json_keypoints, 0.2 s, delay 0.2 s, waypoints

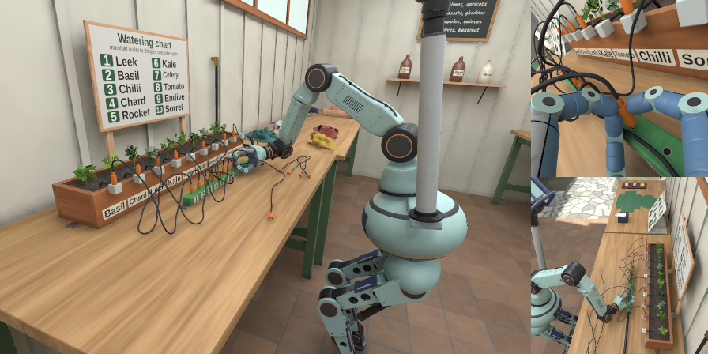R 573 73 59, 57 81 -13, 38 -40 -83, 6, tips 0 -10 131, 12 9 133, -9 -1 131. Base. Camera 59 1074 418, 32 -88 -35, -93 -36 6
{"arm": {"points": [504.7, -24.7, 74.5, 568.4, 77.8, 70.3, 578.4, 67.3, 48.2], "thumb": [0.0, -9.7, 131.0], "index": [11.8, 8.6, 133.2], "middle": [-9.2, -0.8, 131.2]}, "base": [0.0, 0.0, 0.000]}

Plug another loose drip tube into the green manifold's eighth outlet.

{"arm": {"points": [504.4, -24.9, 57.2, 569.3, 76.3, 50.2, 576.8, 68.4, 33.5], "thumb": [0.0, -2.7, 126.0], "index": [-3.0, -1.3, 122.3], "middle": [3.8, -1.7, 122.3]}, "base": [-0.1, -0.3, 0.000]}
